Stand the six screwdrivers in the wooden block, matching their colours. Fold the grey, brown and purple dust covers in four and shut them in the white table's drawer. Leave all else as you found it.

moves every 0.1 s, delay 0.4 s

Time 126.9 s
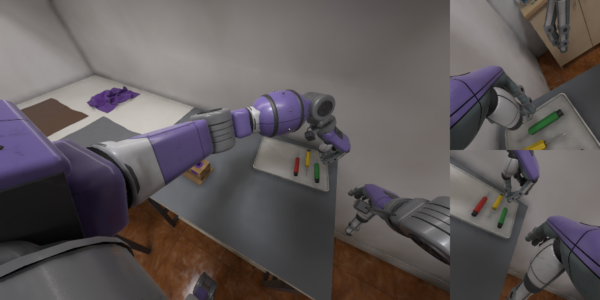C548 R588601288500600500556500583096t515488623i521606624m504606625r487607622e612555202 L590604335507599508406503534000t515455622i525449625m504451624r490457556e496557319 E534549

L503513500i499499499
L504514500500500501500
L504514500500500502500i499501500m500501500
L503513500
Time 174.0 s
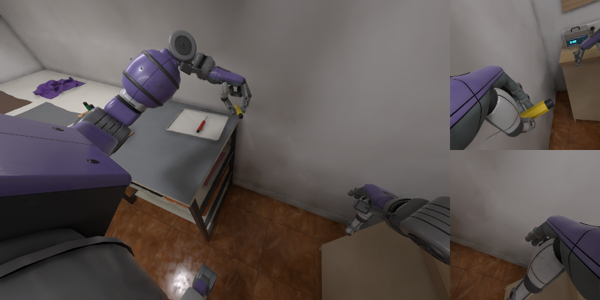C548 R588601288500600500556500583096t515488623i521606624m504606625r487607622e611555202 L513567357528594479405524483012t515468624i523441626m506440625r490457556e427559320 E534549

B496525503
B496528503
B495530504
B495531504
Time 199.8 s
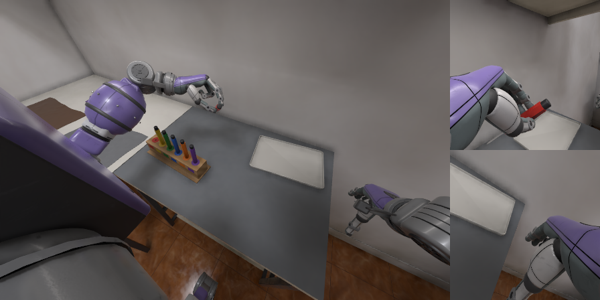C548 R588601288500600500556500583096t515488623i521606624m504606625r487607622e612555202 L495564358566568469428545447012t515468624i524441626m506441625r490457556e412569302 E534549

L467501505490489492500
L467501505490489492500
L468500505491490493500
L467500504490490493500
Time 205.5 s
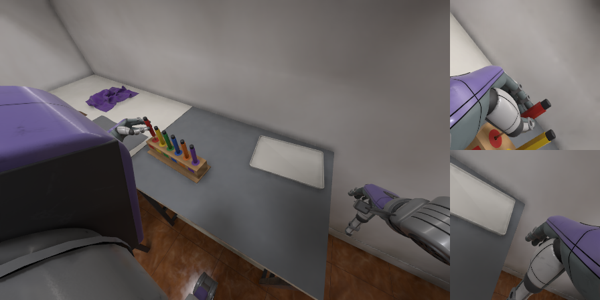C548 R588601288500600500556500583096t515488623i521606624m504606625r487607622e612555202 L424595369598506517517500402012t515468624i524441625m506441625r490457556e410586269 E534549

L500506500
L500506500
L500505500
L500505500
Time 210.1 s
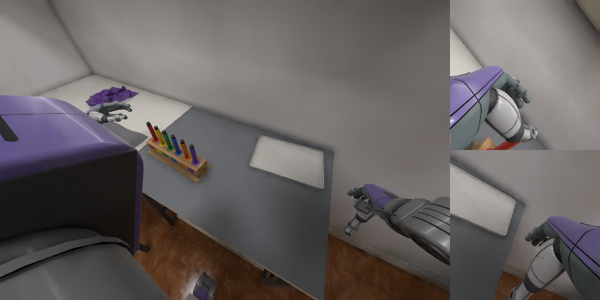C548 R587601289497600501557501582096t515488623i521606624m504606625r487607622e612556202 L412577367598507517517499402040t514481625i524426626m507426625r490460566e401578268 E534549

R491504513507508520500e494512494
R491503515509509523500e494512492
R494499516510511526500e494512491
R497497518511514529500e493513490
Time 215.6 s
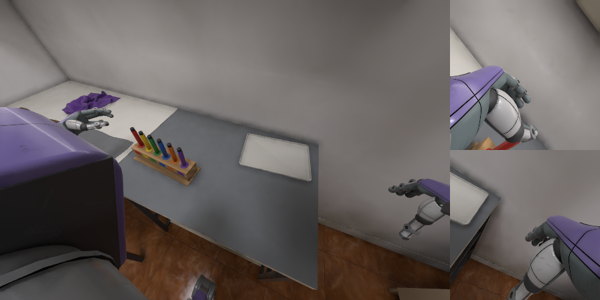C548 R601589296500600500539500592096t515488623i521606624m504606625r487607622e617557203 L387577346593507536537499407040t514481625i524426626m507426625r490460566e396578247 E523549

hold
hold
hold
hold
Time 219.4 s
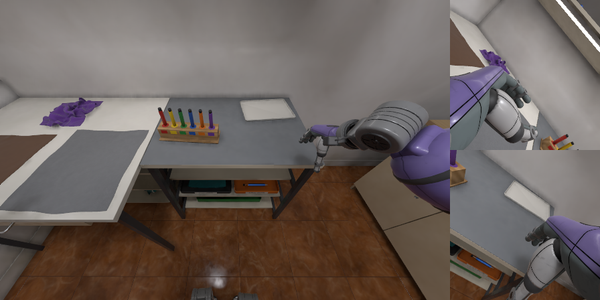C548 R569589329500600500500500600096t515488623i521606624m504606625r487607622e619557250 L353577293571507570570499428040t514481625i524426626m507426625r490460566e399578205 E500549

B501526501
B501528500
B501530500
B500531500
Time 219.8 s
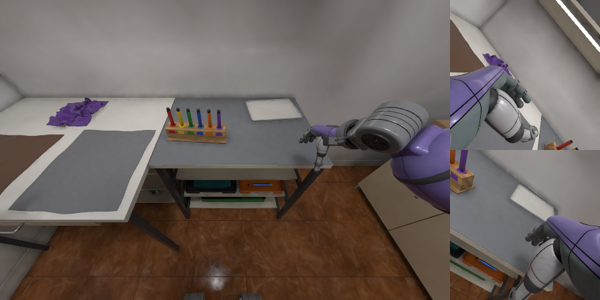C548 R569589329500600500500500600096t515488623i521606624m504606625r487607622e619557250 L353577293571507570570499428040t514481625i524426626m507426625r490460566e399578205 E500549

B500532500
B500534500
B501535500
B501535500
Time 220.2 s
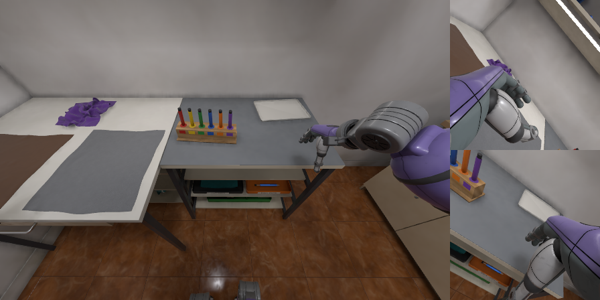C548 R569589329500600500500500600096t515488623i521606624m504606625r487607622e619557250 L353577293571507570570499428040t514481625i524426626m507426625r490460566e399578205 E500549

B501537500
B500537500
B500538500
B501539501
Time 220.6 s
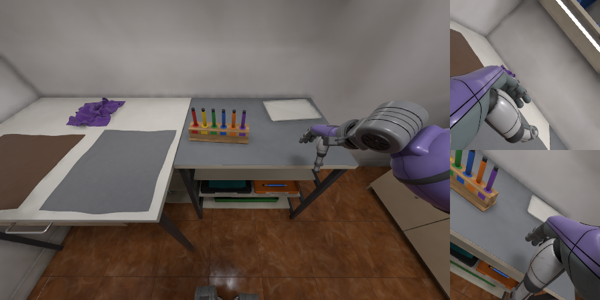C548 R569589329500600500500500600096t515488623i521606624m504606625r487607622e619557250 L353577293571507570570499428040t514481625i524426626m507426625r490460566e399578205 E500549

B501540501
B501539500
B500539500
B500540500
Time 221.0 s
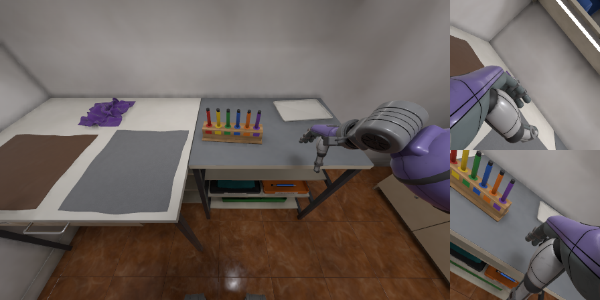C548 R569589329500600500500500600096t515488623i521606624m504606625r487607622e619557250 L352577293571507570570500428040t514481625i524426626m507426625r490460566e399578205 E500549

B501541500
B501540500
L500500501 B501539500
B500539500
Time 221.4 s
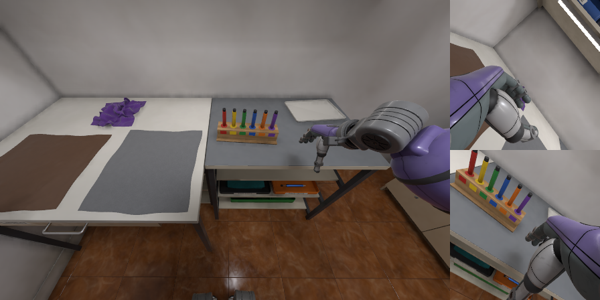C548 R569589329500600500500500600096t515488623i521606624m504606625r487607622e619557250 L352576293571507570570500428040t514481625i524426626m507426625r490460566e399578205 E500549

B500538500
B500539501
B501538501
B501536500
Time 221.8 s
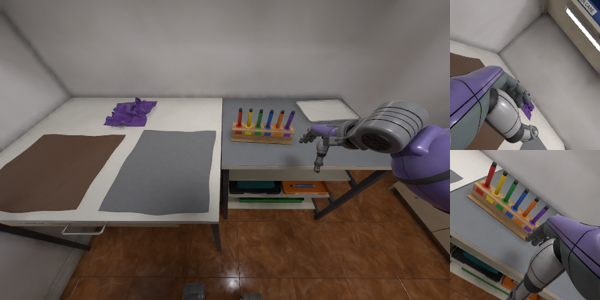C548 R569589329500600500500500600096t515488623i521606624m504606625r487607622e619557250 L352577293571507570570499428040t514481625i524426626m507426625r490460566e399578205 E500549

B501536500
B501534500
B500533500
B500532500
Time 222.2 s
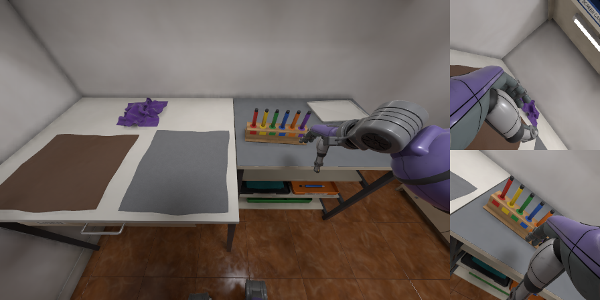C548 R569589329500600500500500600096t515488623i521606624m504606625r487607622e619557250 L352577293571507570570499428040t514481625i524426626m507426625r490460566e399578205 E500549

B500530500
B501528500
B501527500
B500526500
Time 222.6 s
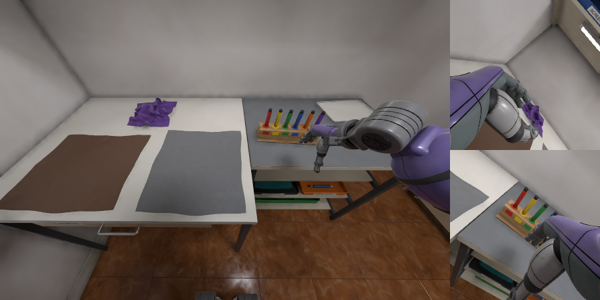C548 R569589329500600500500500600096t515488623i521606624m504606625r487607622e619557250 L352577293571507570570499428040t514481625i524426626m507426625r490460566e399578205 E500549

B500524500
B500522500
B501520500
B501518500
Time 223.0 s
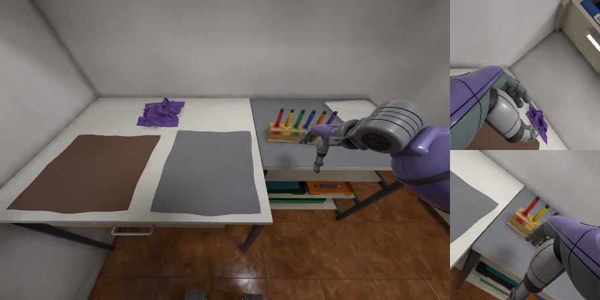C548 R569589329500600500500500600096t515488623i521606624m504606625r487607622e619557249 L352577293571507570570499428040t514481625i524426626m507426625r490460566e399578205 E500549

B500516501
B500514501
B500512500
B500510499
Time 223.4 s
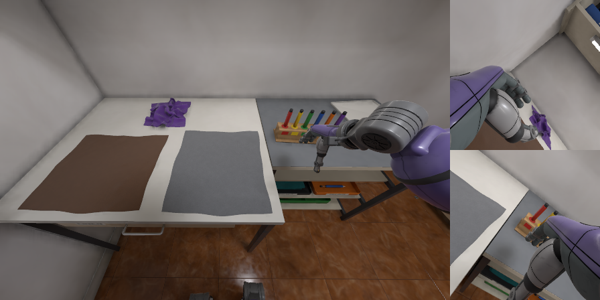C548 R569589329500600500500500600096t515488623i521606624m504606625r487607622e619557250 L352577293571507570570499428040t514481625i524426626m507426625r490460566e399578205 E500549

B500507500
B500505500
hold
hold
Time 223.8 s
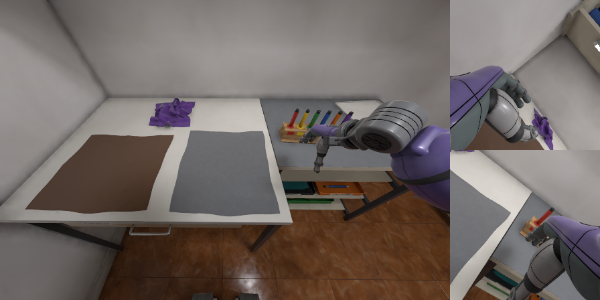C548 R569589329500600500500500600096t515488623i521606624m504606625r487607622e619557250 L352577293571507570570499428040t514481625i524426626m507426625r490460566e399578205 E500549

hold
R498502504t500501501i500499501m500498500r500498500 L507500506500503504500
R495503509t500507501i500493501m500493500r500493500 L514502513500506507500t501505500i500495500m500495500
R494505514t500511501i500488501m500488500r500488500 L520502520500508511500
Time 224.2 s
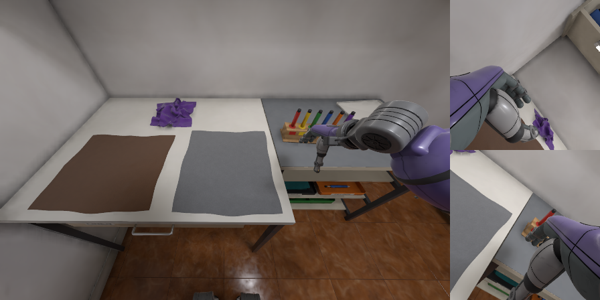C548 R569589329500600500500500600096t515488623i521606624m504606625r487607622e619557250 L352577293571507570570499428040t514481625i524426626m507426625r490460566e399578205 E500549

R493507515t500515501i500486501m500488500r500488500 L524502524500509513500t500504500
R493507516t500513500i500488500m500488500r500488500 L526502525500510514500
R492507517t500512500i500489500m500488500r500488500 L527502525501511514500
R492507517t500506500i500490500m500488500r500488500 L527503525501511514500
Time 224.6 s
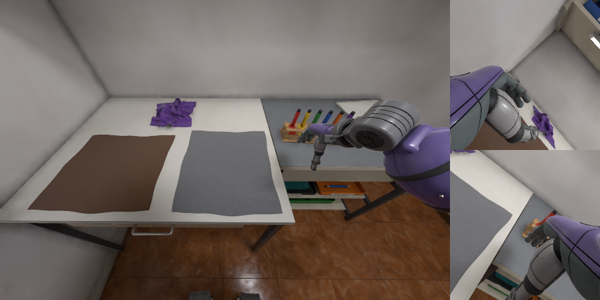C548 R567590333500600500500500600089t515494624i521598625m504600625r488600622e617560253 L358578298576514564564506423047t515484625i524422626m507422626r490460566e398578207 E500549

R492506516t500506500i500496500m500495500r500495500 L527503524500511514500
R493506516t500505500i500496500m500495500r500496500 L527502524500510514500
R492507516 L528502525500510514500
R492507517t500507500i500495500 L527503525500511514500
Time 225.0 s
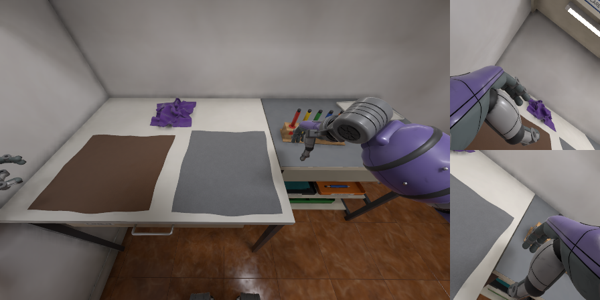C548 R564594340500600500500500600059t515509624i521583626m504584625r488584622e611565259 L370579308580530551548519414049t515485625i524421626m507421626r490460566e397578213 E500549

R492506517t500501500i500499500 L527503525500511514500e491492516
R492507516 L528503525500510514500e491491517
R493506516 L527502524501510513500e493492518
R493506517i500501500 L528502525501510514500
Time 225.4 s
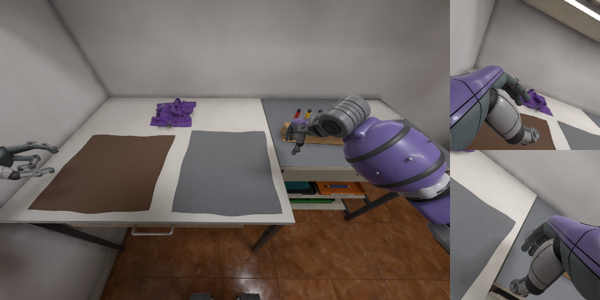C548 R561596347500600500500500600050t515515624i521579626m504579625r488580622e606568265 L382581319579547538528527408049t515485625i524421626m507421626r490460566e394577220 E500549

R492507517 L528503525500510514500
R492507517500501500500 L528503525500511514500
R492506516 L528503524501510514500
R492507516 L528502524501510514500
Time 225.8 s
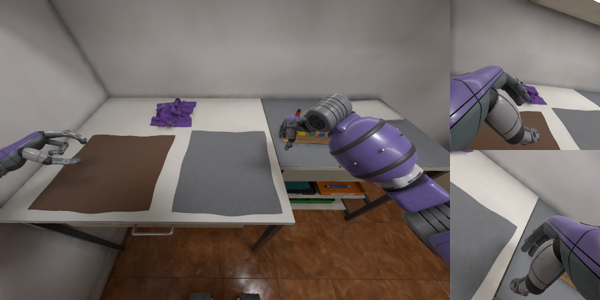C548 R557599354500600500500500600050t515515624i521579626m504579625r488580622e600570271 L394583329573563526507531405049t515485625i524421626m507421626r490460566e390573228 E500549

R493506516 L528502524500510513500
R493507516 L530503525500510514500
R493507516 L531505526500508514500
R492506517 L533510528499503512500
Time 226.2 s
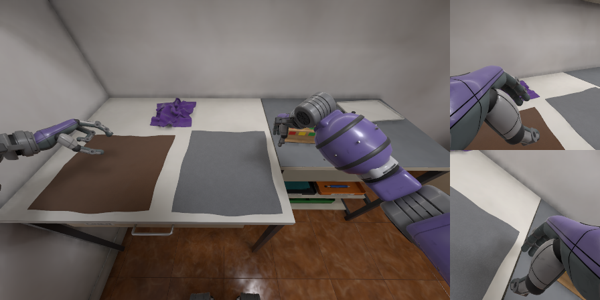C548 R554602362500600500501500600050t515515624i521579626m504579625r488580622e594571276 L406585340561578516485531406049t515485625i524421626m507421626r490460566e389569240 E500549

R492506517 L535515529498498511500
R492506516 L535518529497494510500
R492507516 L536519529497492509500
R493507516 L536519530497491509500
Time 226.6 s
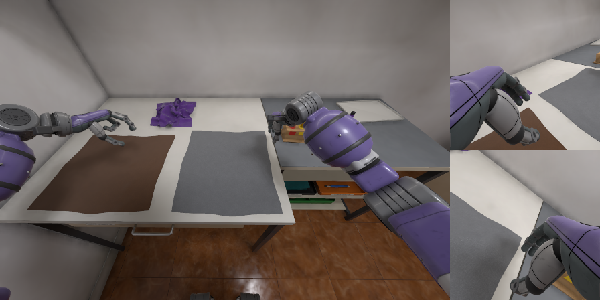C548 R550605369500600500500500600050t515515624i521579626m504579625r488580622e588571281 L420588351545589508468525408049t515485625i524421626m507421626r490460566e392567254 E500549

R493508516 L534520529496491509500
R494509516 L536520530496491510500
R495511515 L536520530497491510500
R497513514 L536520529497491509500
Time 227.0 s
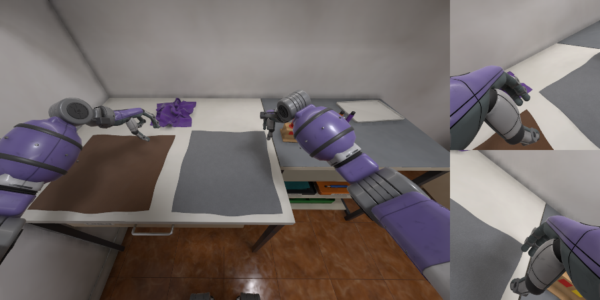C548 R547608376500600499501501600050t515515624i521579626m504579625r488580622e581570286 L434597364531595507475515404049t515485625i524421626m507421626r490460566e401570266 E500549

R498514512 L535521529497491509500
R499516511 L535521529497491510500
R499516510 L535522529496491509500
R500514509 L527524522497493507500
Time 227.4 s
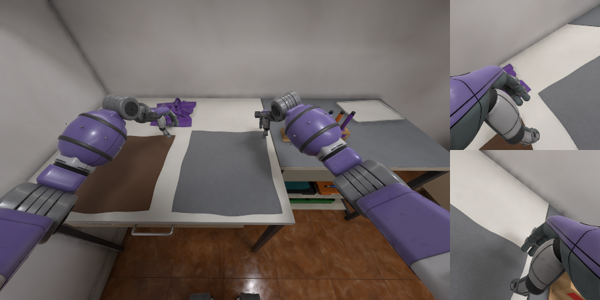C548 R545613383500600500500500600050t515515624i521579626m504579625r488580622e575569290 L449605377516599505486507401049t515485625i524421626m507421626r490460566e416571280 E500549

R500512507 L519526515498496505500
R499509505 L509525507499497503500
R500506504 L503519502
R500503502 L500512499
